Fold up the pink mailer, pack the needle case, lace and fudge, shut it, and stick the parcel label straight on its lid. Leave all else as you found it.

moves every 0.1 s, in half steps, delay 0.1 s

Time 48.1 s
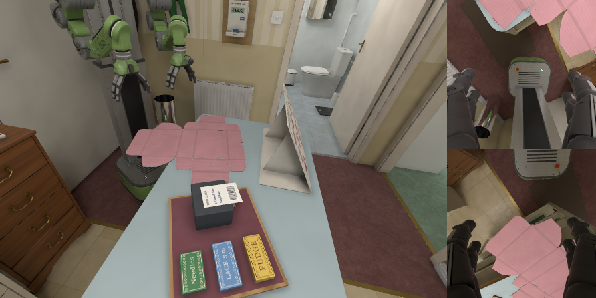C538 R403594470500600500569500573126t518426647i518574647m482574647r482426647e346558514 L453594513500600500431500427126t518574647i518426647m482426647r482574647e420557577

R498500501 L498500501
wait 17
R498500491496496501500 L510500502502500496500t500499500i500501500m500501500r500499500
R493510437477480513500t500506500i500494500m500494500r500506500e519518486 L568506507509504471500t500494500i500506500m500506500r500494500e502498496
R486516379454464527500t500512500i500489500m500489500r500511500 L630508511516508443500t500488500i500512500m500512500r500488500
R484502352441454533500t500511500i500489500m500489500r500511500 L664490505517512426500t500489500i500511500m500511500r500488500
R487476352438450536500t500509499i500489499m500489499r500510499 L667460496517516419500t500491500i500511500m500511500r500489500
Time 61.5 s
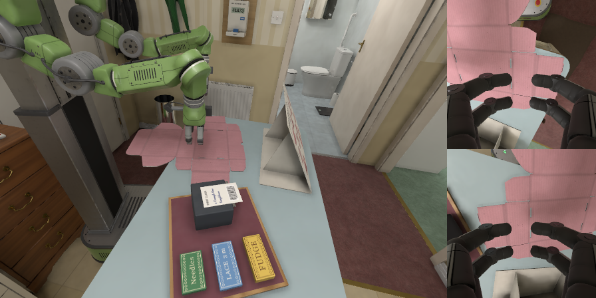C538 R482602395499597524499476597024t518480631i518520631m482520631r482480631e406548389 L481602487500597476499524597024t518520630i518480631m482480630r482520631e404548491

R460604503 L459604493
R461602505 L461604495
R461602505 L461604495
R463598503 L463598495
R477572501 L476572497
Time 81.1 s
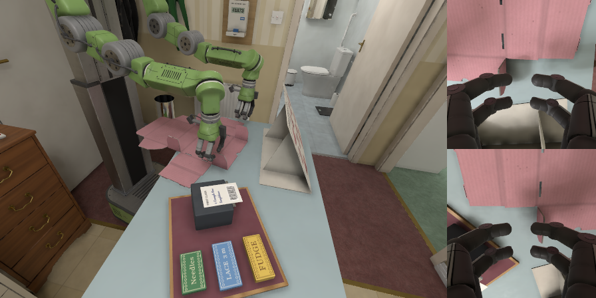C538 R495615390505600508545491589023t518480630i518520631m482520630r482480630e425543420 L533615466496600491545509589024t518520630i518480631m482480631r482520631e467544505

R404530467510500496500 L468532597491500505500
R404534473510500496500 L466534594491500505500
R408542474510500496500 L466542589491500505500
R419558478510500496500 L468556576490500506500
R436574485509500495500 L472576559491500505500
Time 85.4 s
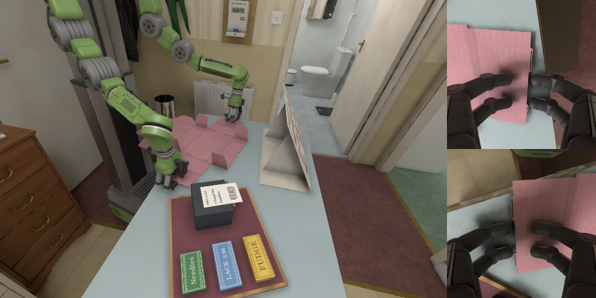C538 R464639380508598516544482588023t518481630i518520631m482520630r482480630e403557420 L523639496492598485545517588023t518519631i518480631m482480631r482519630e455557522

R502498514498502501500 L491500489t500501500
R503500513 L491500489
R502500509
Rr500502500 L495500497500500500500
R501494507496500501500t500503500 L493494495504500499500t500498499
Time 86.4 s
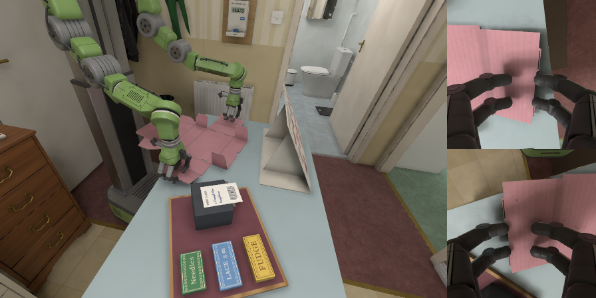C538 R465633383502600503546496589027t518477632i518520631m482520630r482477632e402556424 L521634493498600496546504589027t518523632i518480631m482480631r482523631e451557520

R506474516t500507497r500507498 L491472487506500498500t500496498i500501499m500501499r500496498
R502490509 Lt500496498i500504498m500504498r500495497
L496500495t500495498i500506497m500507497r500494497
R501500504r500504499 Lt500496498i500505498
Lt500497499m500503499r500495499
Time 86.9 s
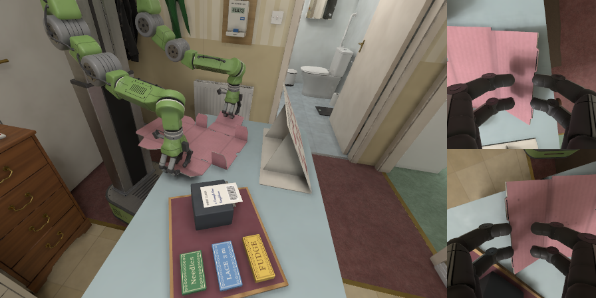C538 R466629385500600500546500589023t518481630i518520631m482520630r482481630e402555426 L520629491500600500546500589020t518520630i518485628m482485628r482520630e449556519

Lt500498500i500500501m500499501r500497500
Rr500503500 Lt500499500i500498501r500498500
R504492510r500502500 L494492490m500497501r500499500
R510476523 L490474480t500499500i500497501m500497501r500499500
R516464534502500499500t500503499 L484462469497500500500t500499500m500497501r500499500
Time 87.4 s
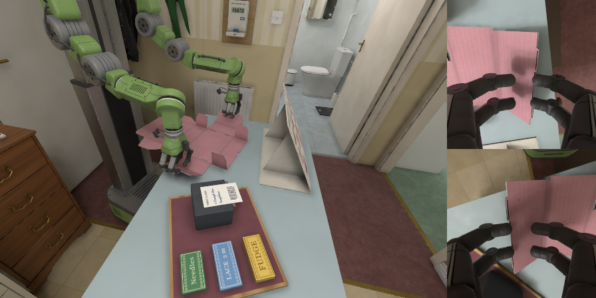C538 R467627386500600500546500589023t518481630i518520631m482520630r482481630e402555426 L520627490500600500545500589020t518521630i518484629m482484629r482521630e449555519

R519462539506500498500r500501500 L478462463494500502500i500498501
R519468542510498496500t500502499 L477470459490500506500t500499500i500498501r500500499
R520478544515500492500 L476478457487500509500m500499501
R521490545519500491500t500501499r500499500 L477488456481500512500
R521500545523500487500 L477500456477500513500
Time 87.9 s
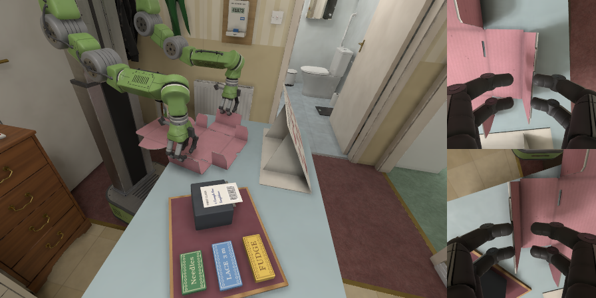C538 R472619397505600509546490588022t518482630i518520631m482520630r482482630e402552428 L514619479495599491545510589024t518521631i518482630m482482630r482521630e448552518

R516504534520500490500t500500501r500499501 L481504466480500510500m500499500
R507504517513500494500t500499501r500499501 L488502484488500505500t500500499r500500501
R504508510 L493508492494500502500
R503522513506500498500r500499500 L494520490493500504500t500499500i500499501m500499500r500499501
R501534507506500498500i500495500m500495500r500505500 L495534494i500504500m500505500r500500501
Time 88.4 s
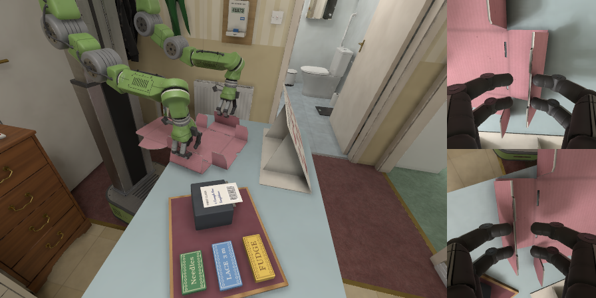C538 R475621402509598519545479587023t518481630i518520631m482520630r482481631e402552428 L511621474490598481544522587024t518521630i518481630m482481630r482522631e448553518

R495542494 L501544507496500501500
R490548482i500495500m500495500r500501500 L507550520i500505500
R486554478i500498500m500498500r500501500 L512552526i500500501m500501500r500499499
R487532479t500503499i500496498m500496498r500505498 L509532522t500496499i500504498m500504498r500493497
R492494491 L504492510
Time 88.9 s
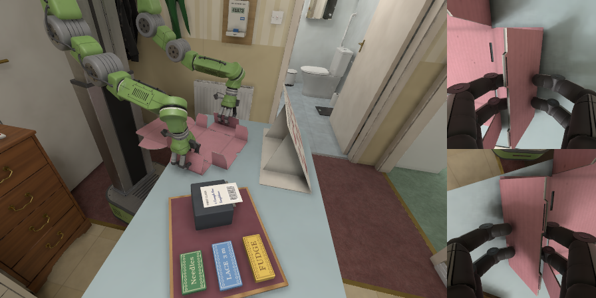C538 R474633399510597522544476586017t518481630i518515630m482515630r482483630e403555426 L513633477488597478544525586019t518521630i518485631m482485630r482521631e450556518

R498460504i500497498m500497498 L497460497t500496499i500504498m500504498r500494498
R505446514t500503499i500497499m500497499r500506498 L491446487t500497500i500503499m500503499r500495499
R510446526r500506498 L484446479t500497500
R516450534i500498500m500498500 L481450469t500497499i500502500m500502500r500495499
R519458539t500502500i500498500m500498500r500506498 L481458463t500496499i500502500m500502500r500495499
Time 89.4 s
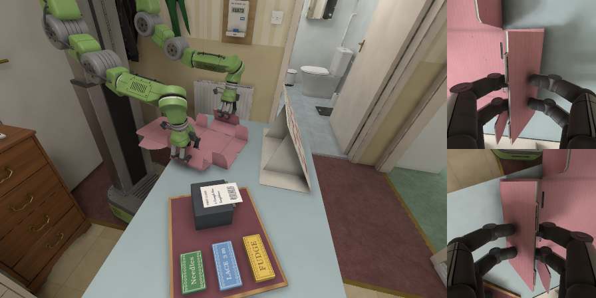C538 R474623402511597521545477586009t518486629i518510629m482510628r482486630e402553427 L512623475489597478544524586010t518516630i518490628m482490628r482516630e448554519

R520466541502500499500t500502500i500497499m500497499r500507498 L479466458i500504499m500504499
R521474542i500495497m500495497r500508497e506498510 L477472456t500496499i500506497m500506497r500495499
R523482547t500503500i500493496m500493496e509500511 L475480453i500508495m500508495r500494498
R510494523t500501500i500496497m500496497r500504499e507502505 L487492477t500498500i500505497m500504497r500497500
R487504479t500500501i500499499m500499499r500500501 L509506522t500500501i500501499m500501499r500500501
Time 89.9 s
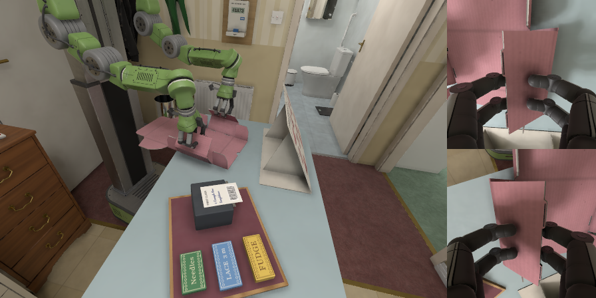C538 R480615412511597520545477586010t518487628i518513631m482513631r482487628e402552430 L507615465490597479544523586012t518515629i518487632m482487631r482515628e447551516

R472512447t500498501i500500499m500500499r500498501 L525512553t500502501i500500499m500500499r500501501
R470510441t500497501i500501500m500501500 L527510558t500502501i500499499m500499499r500502501
R475494453t500497500i500503500m500503500r500497500 L523494547t500503500i500497500m500497500r500503500
R482468473t500497500i500503500m500503500r500497500 L511470530t500503500i500497500m500497500r500504500
R492446494t500494501i500508500m500508500r500493501 L501446510t500505500i500492500m500491500r500507500
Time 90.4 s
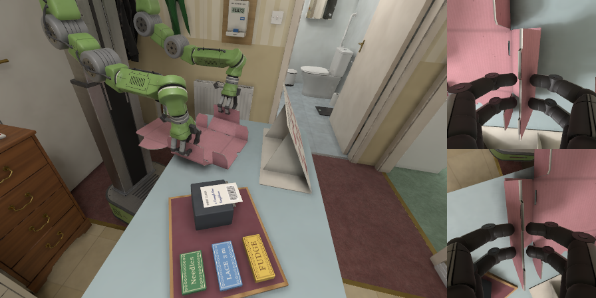C538 R474616401511597522544475586015t518484629i518514630m482515631r482484629e401552427 L513616475489597478544525586016t518518630i518486631m482486631r482518629e448551519

R501434510 L493434492t500503501r500505501
R505446514t500496501r500495501 L491444487i500494500m500494500r500504501
R504472510t500499501r500499501 L493470492r500500501
R500494503i500501500 Lr500499500
hold
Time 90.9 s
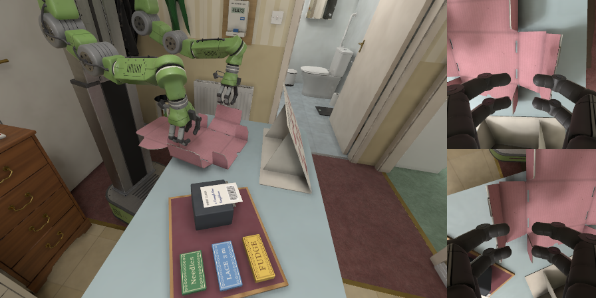C538 R475605402511597521544476586027t518478630i518521631m482522631r482478631e401547428 L512604474489597478544524586028t518522631i518478631m482478631r482523630e448547519

Lr500499500
R498498501
hold
L496498501
R497498503
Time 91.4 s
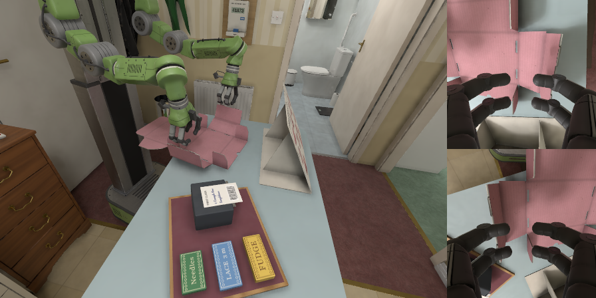C538 R475605402511597521544476586028t518478630i518522631m482522631r482478631e401547428 L512605474489597478544524586028t518522631i518478631m482478631r482522630e448547519

hold
hold
hold
R467500526495500504500t500505500i500495500m500495500r500505500 L490496482500482506500t500506500i500494500m500494500r500505500e502504496
R436504554492498507500 L481494463499466511500t500511502i500489502m500489502r500511502
R415508570492498509500i500495500m500495500r500505500 L476492455499458514500t500514507i500484509m500484509r500515509
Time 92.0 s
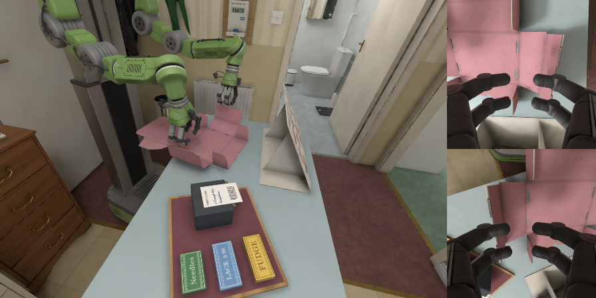C538 R471605405509598520545478587023t518481630i518520631m482520631r482480631e395548432 L511605472488597477537526589034t518525631i518475631m482475631r482524630e448547518

R415510570492498509500t500503500i500495500m500495500r500505500 L476490455499458514500t500515514i500486514m500486514r500514514
R418516570492498509500i500495500m500495500r500505500 L476492455499458514500t500515513i500484513m500484513r500516513
R421522567492498509500t500503500i500495500m500495500r500505500 L479492452499458514500i500490507
R421530564494500511500t500503500i500495500m500495500r500505500 L480494453500458516500r500506503
R424538562494500511500t500504500i500495500m500495500r500505500 L480496453500458516500t500502500
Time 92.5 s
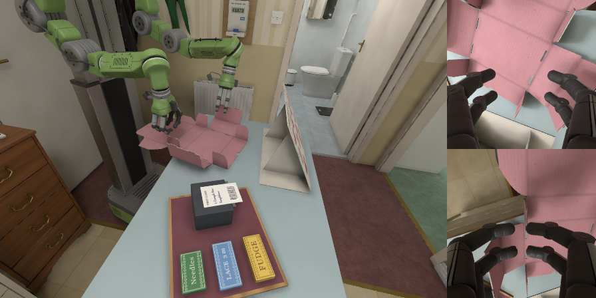C538 R452608421503599513545487589012t518485630i518513631m482513631r482487631e379549441 L505603461485595473502528596076t519546646i518453646m482453646r482546646e447545516

R434556555494498511500t500504500i500495500m500495500r500505500 L479504455500460516500t500500499
R449570545492498509500t500504500i500495500m500495500r500505500 L478514460500460516500t500501500
R473588524492498509500t500504500i500495500m500495500r500505500 L484528469502460514500
R495590507494498508500t500504500 L489540478503458516500
R504560499t500504500 L492548488502458517500
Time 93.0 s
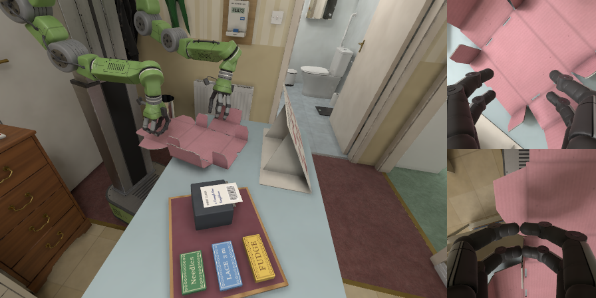C538 R437624433494600506545498589000t519491631i518506631m482507631r482493632e366551444 L500605450483593469463524590079t519548647i518452647m482452647r482548647e448544513

R503522500498500501500t500501499i500497498m500496497r500505497 L497550497503458516500
Rt500502498i500495497m500494496r500506496 L500550503503460516500
R497498503499500498500m500494497 L497550503502460514500
Rr500505497 L497550503503460516500
Rm500495498 L497550503505458514500
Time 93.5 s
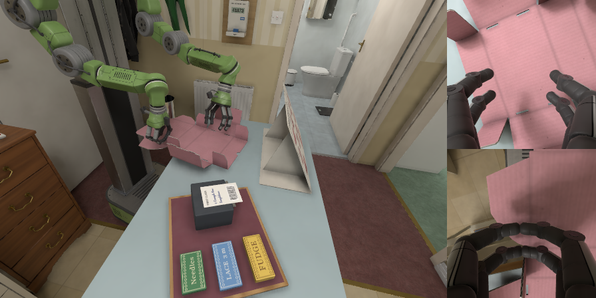C538 R438632433492600504544500590000t519492631i518505631m482506631r482494631e369554443 L500620448481592464428512568080t519548647i518452647m482452647r482548647e449547512

Rr500504497 L498550501505458514500
Rm500496497 L498552501505462514500
Ri500497498 L498544501502476509500
L498538501
Rt500501499r500504498 L498534501
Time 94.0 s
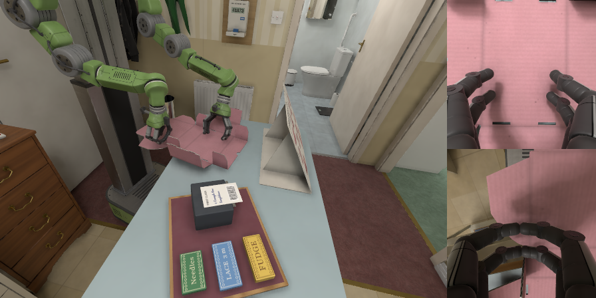C538 R438632433492600504544500590000t519492631i518505631m482506631r482494631e369554443 L500631448481591463411500545080t519548647i518452647m482452647r482548647e450550511

L495540504m500499500
Rm500497498r500503498 L492542507m500497500r500496501
Lm500495501r500494502
L491540508500502503500r500493503
Lm500494502
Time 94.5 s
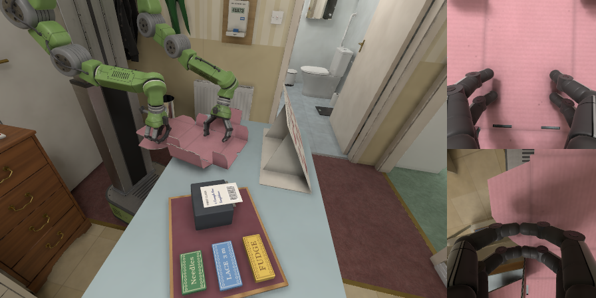C538 R437631433493600504544500590000t519492631i518505631m482506631r482494631e369554443 L501633447483591462410501544080t519548647i518452647m482455645r482552644e452550510

Lr500491503
Rm500497498r500503498 Lm500492502r500490503
Lm500491502r500489503
R506502498 Lm500490502r500488504
R510502496m500498498 Lr500488504
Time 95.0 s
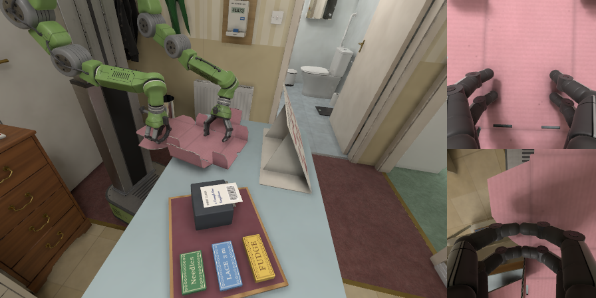C538 R437631433492600504544500590000t519492631i518505631m482506631r482494631e369554443 L501633447482591462410501544080t519548647i518452647m482455646r482552645e452550510

R513502497r500502498 Lm500490501r500487503
Ri500498498 Lm500489501r500487503
hold
R504502499t500501499 Lm500488501r500486502
Lr500486502
R513502494 L492540507m500487501r500485502
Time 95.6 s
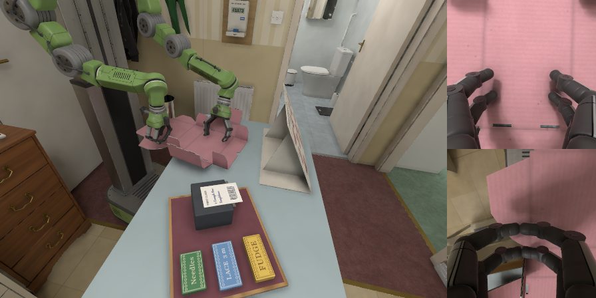C538 R438632433492600504544500590000t519492630i518505630m482506630r482494630e370554443 L500632448482591463410500544080t519548647i518452647m482455647r482551647e452550510

R526502488 L492534507r500485502
R534496484500500503500 L494534505m500487500r500485502
R531486486501500504500
R529476488502500506500 Lr500486501
R530472489504500507500 L495534504m500488500
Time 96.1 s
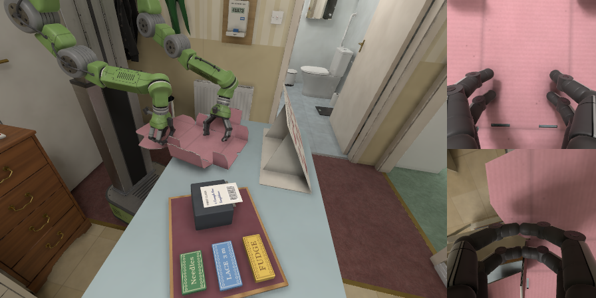C538 R442631430491600504544500590000t519492630i518505630m482506630r482494630e375555442 L500632448482591463410500544080t519548647i518452647m482452647r482548647e452550511

R535470485505500509500
R541468483505500512500i500497499 Lm500490500
R548468479506500513500m500499499
R551472476508500515500r500501499 Lm500495500r500491501
R553478475508502515500r500500499 Lm500499500r500494502
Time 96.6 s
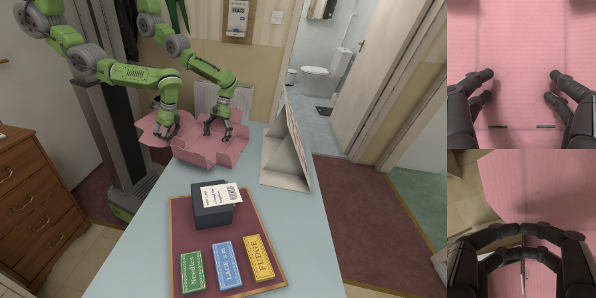C538 R449623427483598508544500590000t519492630i518505630m482506630r482494630e387552440 L500633448482591462410500543080t519548647i518452647m482444647r482543646e452550511

R551486476506502513500m500500499 Lm500503501r500496502
R552492478506500513500 Lm500507501r500499503
R552496481506500513500 Lm500510501r500502503
R551502482506500513500 Lm500512501r500505503
R549508483508500512500 Lm500513501r500509503
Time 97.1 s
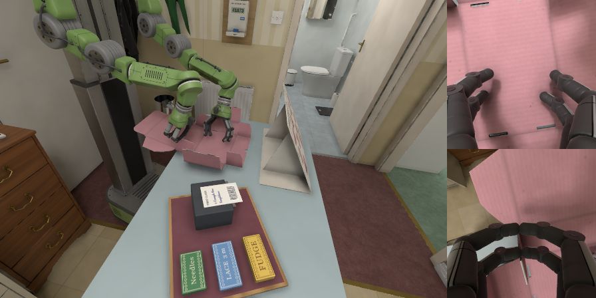C538 R460619422471595514545501589000t519492630i518505630m482507629r482493629e406547433 L501633447482591462410500543080t519548647i518452647m482442646r482536646e452550510

R522504494503500503500m500499500 Lm500512501r500513503
R477494510495500491500m500498500e446516518 Lm500511501r500517503
R440492526491500484500r500502500 Lm500510501r500519502
R426496534491498481500i500498498 Lm500509501r500520502
R440502529494498487500 Lr500521502
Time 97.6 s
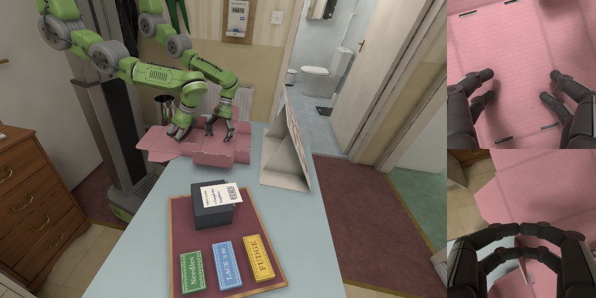C538 R460619422472595514545501589000t519492630i518505630m482507630r482493629e404548434 L502633447482591462410500544080t519548647i518452647m482451646r482537646e452550510

R471502515498500494500m500498499r500502499 Lr500524501
Ri500498499 Lr500527501
Rr500503499 Lm500505500r500530500
R500502500 Lm500504500r500532499
Lm500502500r500533498
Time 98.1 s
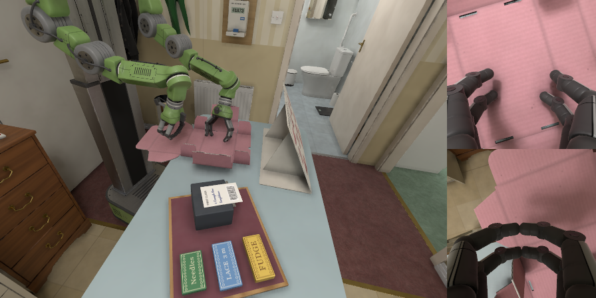C538 R453619425478597511545500589000t519492630i518505630m482507630r482493629e393549438 L502632447482591462410501544080t519548647i518452647m482455647r482538646e453550510

Lr500534498
R494498502 Lm500500501r500535497
R491498502 Lm500499500r500535497
Lm500499500
Lm500499500r500525496
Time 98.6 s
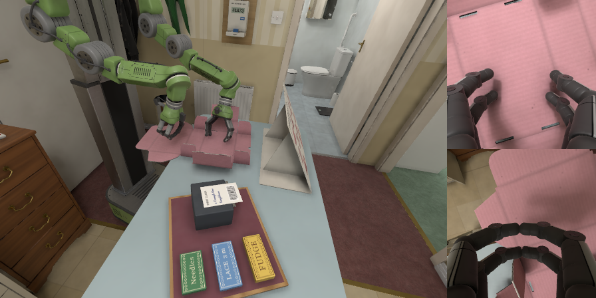C538 R451619426478597511545500589000t519492630i518505630m482507630r482494629e391549438 L502633447482591462410500544080t519548647i518452647m482454646r482555646e453550510

Lm500500501r500514497
Lm500501502r500496501
L487522506m500502503r500488503
L493500504r500483503
R500506494499496498500 L502480493498496507500r500480503
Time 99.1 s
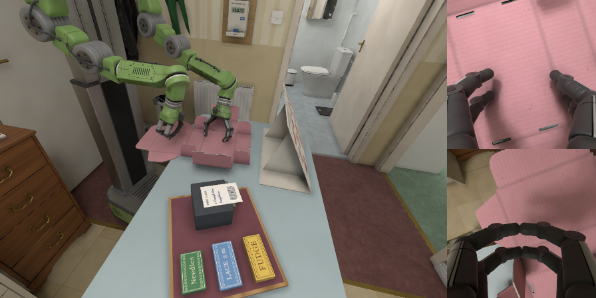C538 R451619426478597511545500589000t519492630i518505630m482507630r482494629e392549438 L501633448483591462410502544079t519548647i518452647m482450646r482570644e451550511

R498520467496480490500 L512476468488482508500m500505502r500481502
R495538446495466483500 L516482446480466507500m500502500r500490501
R502558451494458478500i500497499 L511494437475458508500m500500499
R509564468493458480500r500502499 L511498440475460508500m500499499
R508544485494474487500 L507512462483476505500
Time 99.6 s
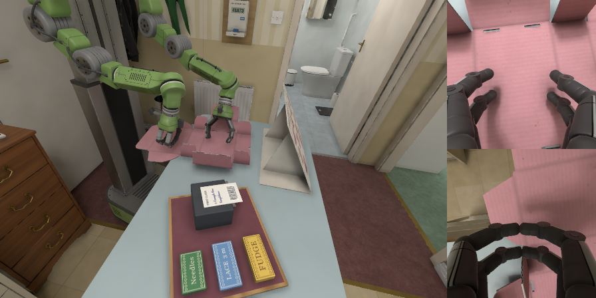C538 R452626417485599505526499597000t519492630i518505630m482507630r482494629e388555438 L504630438487585449403500525080t519548647i518452647m482453647r482548647e451550510

R506516495496490493500 L504526486493490501500
L500534500
L497534503
L491536505m500496500
Lm500494501r500496501
